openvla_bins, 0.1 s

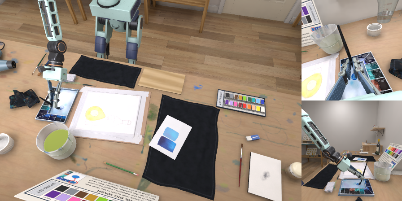R -489 16 1030, -11 99 9, -99 -12 11, 8. Base. Camera 936, -2 -55 -84

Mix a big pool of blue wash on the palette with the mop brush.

131 130 127 128 128 128 0 128 128 128
